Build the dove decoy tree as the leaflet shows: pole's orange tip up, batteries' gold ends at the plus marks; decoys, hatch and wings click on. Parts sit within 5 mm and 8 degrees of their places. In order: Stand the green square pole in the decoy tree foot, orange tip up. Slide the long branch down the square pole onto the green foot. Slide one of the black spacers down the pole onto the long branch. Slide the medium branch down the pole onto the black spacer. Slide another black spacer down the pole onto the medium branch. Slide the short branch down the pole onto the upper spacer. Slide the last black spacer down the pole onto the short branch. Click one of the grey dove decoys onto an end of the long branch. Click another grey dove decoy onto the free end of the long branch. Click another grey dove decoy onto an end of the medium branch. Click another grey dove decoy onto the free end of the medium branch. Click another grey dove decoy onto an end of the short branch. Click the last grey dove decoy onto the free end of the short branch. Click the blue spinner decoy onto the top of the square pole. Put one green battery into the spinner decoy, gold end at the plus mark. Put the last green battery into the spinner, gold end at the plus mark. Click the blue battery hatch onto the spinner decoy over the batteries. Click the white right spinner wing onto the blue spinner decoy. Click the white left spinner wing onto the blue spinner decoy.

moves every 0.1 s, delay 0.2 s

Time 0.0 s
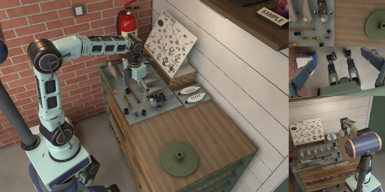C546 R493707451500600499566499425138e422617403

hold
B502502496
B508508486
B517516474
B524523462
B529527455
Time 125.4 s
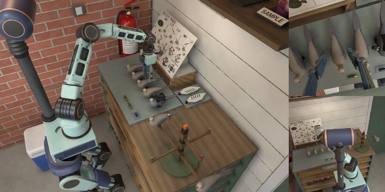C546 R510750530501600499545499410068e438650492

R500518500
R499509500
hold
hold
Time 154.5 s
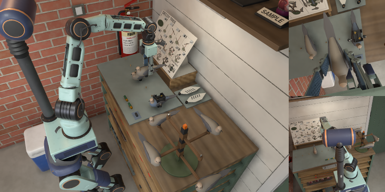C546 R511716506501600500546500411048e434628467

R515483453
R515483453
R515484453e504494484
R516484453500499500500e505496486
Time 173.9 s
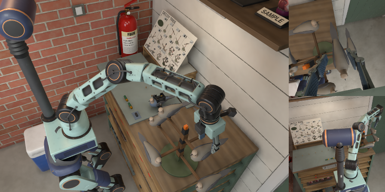C546 R567696376517598508549498413063e482642417

R498495553499501503500e491492533
R495497554499500503500e488491531
R493498552499500502500e486491529
R491500554499501502500
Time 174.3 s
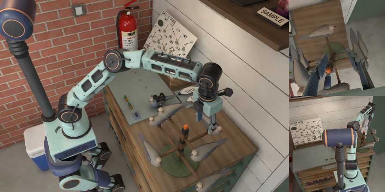C546 R566694399514599506548498412063e478638431

R490502553499501502500
R489504552500501503500
R487505552500501503500
R485506551499500502500
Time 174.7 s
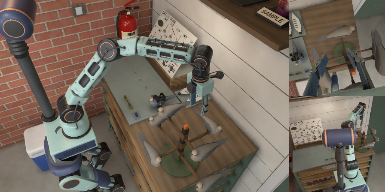C546 R562695422511599504547498412063e470635443

R483507552499500502500e482495523
R482510551e483497523
R482513549500501502500
R480514547500501503500
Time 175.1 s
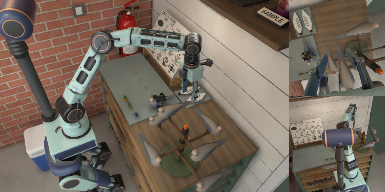C546 R555698445509600502546498411063e462632453

R478517547499500503500
R478521545499500502500
R477523543500501502500
R476527540500501502500e486502518
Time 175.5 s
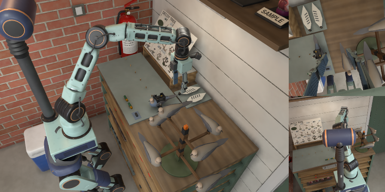C546 R546706465506600501545498411063e454631460

R477531536499500502500
R478537533499500502500
R481540528500501502500
R484544521
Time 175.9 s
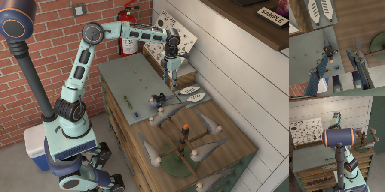C546 R536720482503600499545498411063e449633467

R487547516500500501500
R492541509500500501500e504512515
R497530504
R499516501
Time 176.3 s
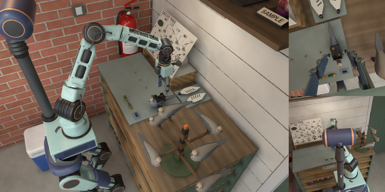C546 R530739489501600499544499410063e449637474

hold
hold
hold
R500510500
R499522500
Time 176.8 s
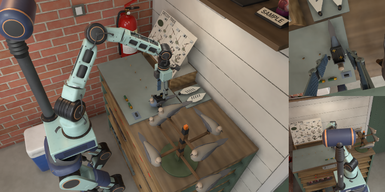C546 R530743489501600500544499410063e450639475

R499531500500500501500
R500534500
R500528500
R500519500
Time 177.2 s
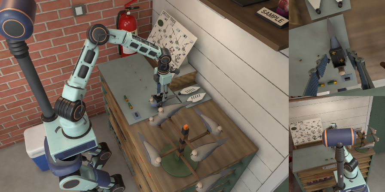C546 R530755489500600499544499410063e454643478

R500509500
hold
hold
R500499500500500500460
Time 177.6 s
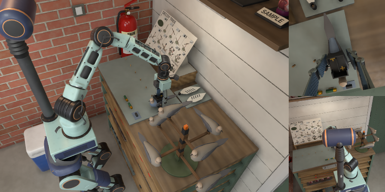C546 R530761489500600500544500410063e455645479

R500500500500500500460
R500500500500500500460
R500500500500500500460
R500500500500500500490
R500500500500500500490
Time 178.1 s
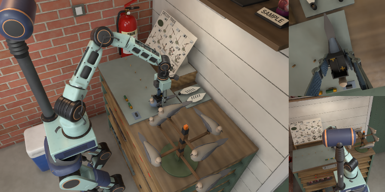C546 R530761489500600500544500410049e455645479

R500500500500500500490
hold
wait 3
R500486500
R501471499e489490496
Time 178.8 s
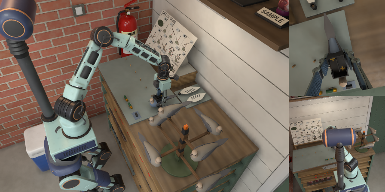C546 R530761489500600500544500410048e455645479

R503457497
R505451495
R510449489
R514451483
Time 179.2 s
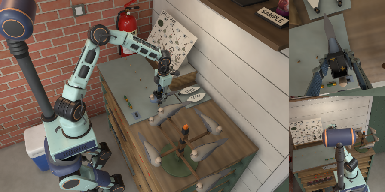C546 R530747489501600500544500410048e451639475

R517456478500499500500
R518458475
R518461472e510498488
R519462469
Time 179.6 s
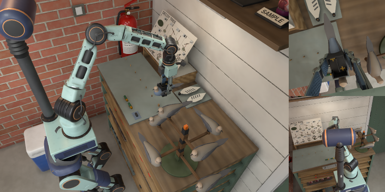C546 R537726481501600500545500411048e453634467

R518465467500499500500
R518465464
R517467463
R515469462499499500500
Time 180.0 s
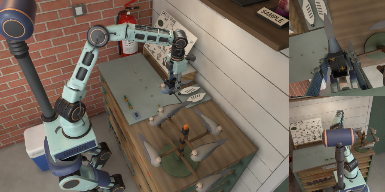C546 R545709466500600500545500411048e458634460

R514471459
R513472457500499500500
R511473455e518504482
R509474455500499500500
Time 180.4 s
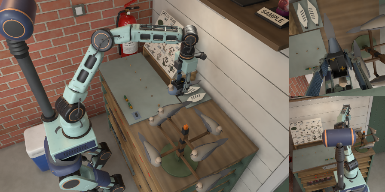C546 R551695449500600499546499411048e465634452

R507477455
R505479451
R502482451500499500500
R499485450
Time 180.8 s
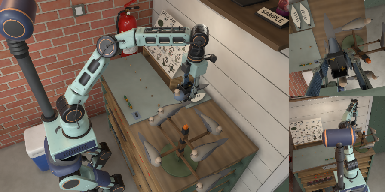C546 R555684429500600500547500412048e472636442

R496491451499499500500
R494498454
R495507468
R496514481500499500500
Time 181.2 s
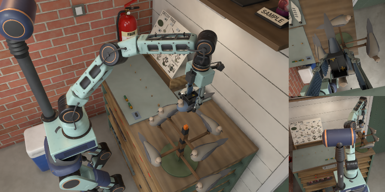C546 R554679407500600500549500413048e475636432

R497510493
R499503498499500500500
hold
hold
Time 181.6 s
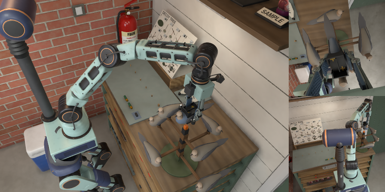C546 R553683399500600500550500413048e474635431

R500510500e501501506
R500520500
R500521501
R499516500
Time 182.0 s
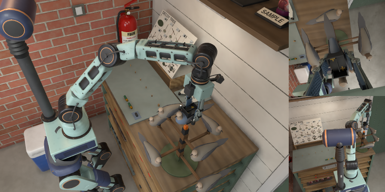C546 R553686399500600499549500413048e474636433

R499515500
R499517500
R499517500
R500519500
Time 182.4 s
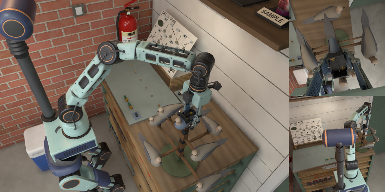C546 R552694399500600499550500413048e473635435

R502520499
hold
R502515500
R502509501
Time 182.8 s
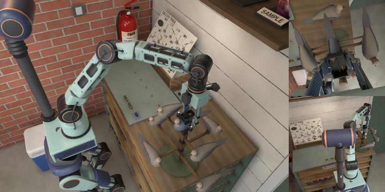C546 R552695399500600499550499413048e473635435

R502504501
R501500500
R500499500
hold
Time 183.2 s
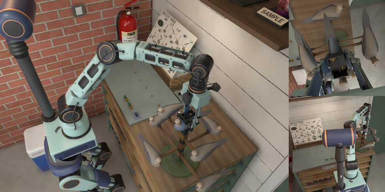C546 R552695399499600498550499413048e473635435

hold
hold
R500500500500500500514
hold
hold
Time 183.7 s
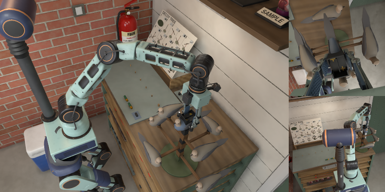C546 R552695399500600499550499413048e473635435

R500500500
hold
hold
R500487500
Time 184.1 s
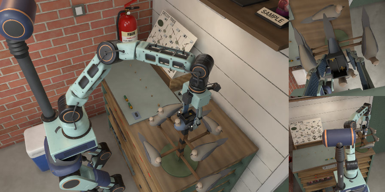C546 R552694399500600499550499413062e473635435

R500472500
R500460500501502500500
R499458503501504500468
R497467511500508500500
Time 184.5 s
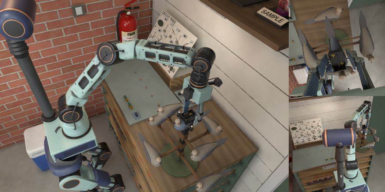C546 R552683399500600499548499413062e474635432

R494479521500513500500
R490493532500517501500e489494520
R487504537500518501500e480490528
R484512541500517500500e472486529
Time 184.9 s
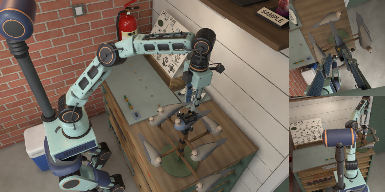C546 R550674408499600499531499405030e472634435

R480518542500517500500e467486527
R479522541500517500500e466487523
R479524539500517500500e467488518
R477526538500516500500e468490515
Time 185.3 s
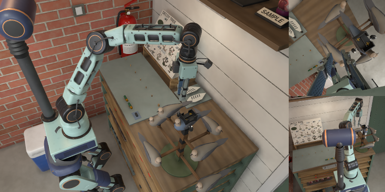C546 R542681426500600499506499400030e458628446

R477527537500515500500
R476528535501515500500
R475530535501515500500
R475530533500515500500
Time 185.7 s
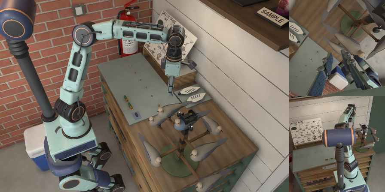C546 R531693442501600499481499402030e443624451

R474531533500515501500e478497507
R473531531500514501500e479498507
R472531530500514500500e480498506
R472532528500514500500e481499506
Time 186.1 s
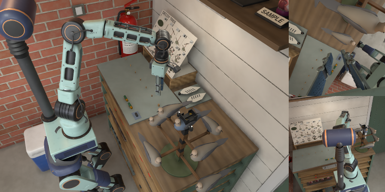C546 R520707457500600499460499408030e433622454

R472533527501514500500e483501508
R471534526501514500500
R470534526500514500500
R470535525500514500500
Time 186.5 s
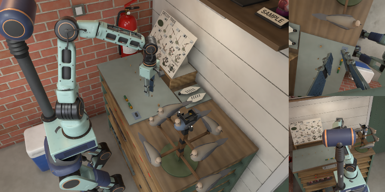C546 R507722469501600499441500419030e425622457

R470536523500514500500
R470537521501514501500
R470537520501514501500
R472538517500515500500e486513523
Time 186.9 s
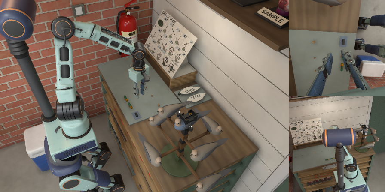C546 R494738479501600499425500434030e419625465

R474538515500515500500
R481534511500513500500
R490525505501509500500
R495514501501505500500
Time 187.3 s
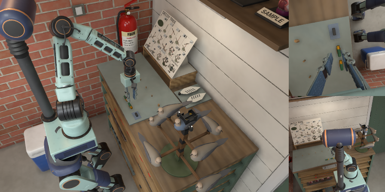C546 R483754486501600498412500452030e414631475

hold
hold
R500500500500500500500
hold
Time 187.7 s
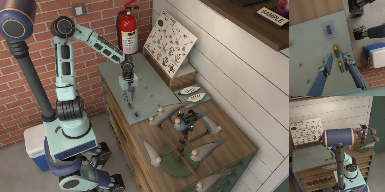C546 R482758486501600499410500456030e414632476

R500502501
R500511501
R501521501
R501522500
R500519500
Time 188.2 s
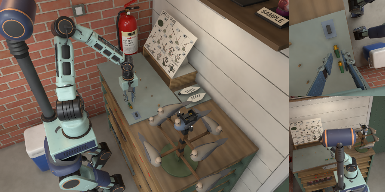C546 R482761486501600499410500456030e417634479

R500510500
hold
hold
R500500500500501500470
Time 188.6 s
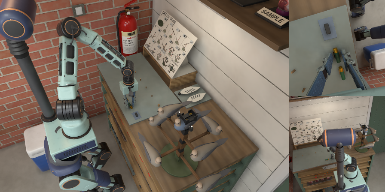C546 R482768486501600499410500456030e419637482

hold
hold
hold
hold
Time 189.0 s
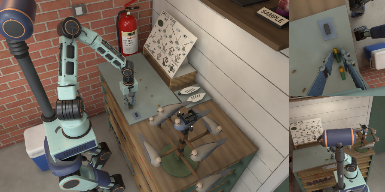C546 R482768486501600499410500457013e419637482

hold
hold
hold
R502487499500496500500
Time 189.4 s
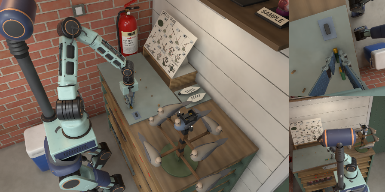C546 R482768486501600499410500457013e419637482

R507473497500492500500
R515463491500488500500e498485480
R524459486500485500500e504485478
R530457482500484500500e510485477
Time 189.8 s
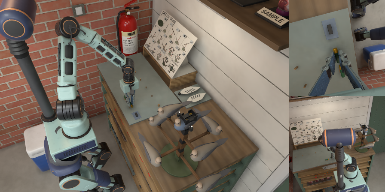C546 R484760485501600499414500449012e418632476

R531460479500484500500
R532461477499484500500
R532462475499485500500
R531463474500485500500
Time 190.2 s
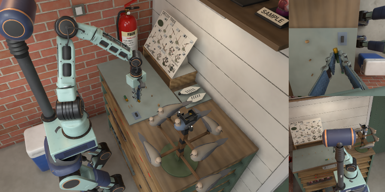C546 R499740476501600500431500428012e423626465

R531463473500485500500
R530464472499485500500
R529466472499485500500
R529465470500485500500
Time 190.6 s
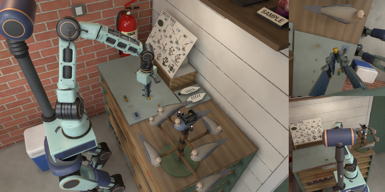C546 R512723464500600499449500414012e430623457

R528466468500485500500e517501493
R527466468500485499500e518502495
R526466467500485500500
R525468466499485500500
